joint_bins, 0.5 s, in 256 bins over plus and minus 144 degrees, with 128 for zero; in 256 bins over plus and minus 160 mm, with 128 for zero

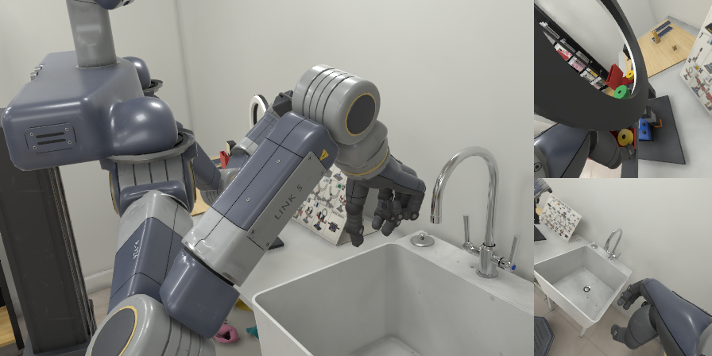R joints 94 81 -51 110 109 -93 -1, 349 -329 494, -7 16 -98, 91 42 0, 35, tips 15 22 124, 23 71 126, 7 72 126, -10 41 66, -21 39 60. L joints 27 46 16 63 -49 -100 70, 414 588 238, -4 -2 -100, 54 -84 0, 26, tips 15 -26 124, 24 -67 125, 7 -67 125, -10 -40 66, -22 -39 59. Torso joints 743. Base. Camera 61 -929 828, 23 91 -36, 96 -27 -8

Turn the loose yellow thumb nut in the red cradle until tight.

128 128 128 128 128 128 128 93 128 128 128 128 128 128 128 128 128 128 128 128 128 128 128 129 122 127 138 135 135 109 22 128 120 126 127 131 127 128 132 127 128 128 124 129 128 126 128 128 128 128
